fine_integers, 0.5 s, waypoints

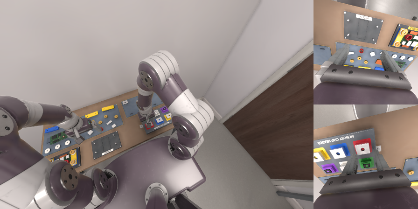R 308 -104 68, 0 0 -100, 1 100 0, 50. L 332 219 164, 0 0 -100, 0 100 0, 94. Base. Camera 4 -30 744, 49 -24 -84, -43 -90 0
30774,-10420,6844,82,31372,18,5018,33178,21904,16431,1,31390,57,9400,0,0,0

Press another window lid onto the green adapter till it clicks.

49182,-3894,6228,83,31384,15,5018,33252,21930,16392,1,31396,66,9400,3,-1,-3
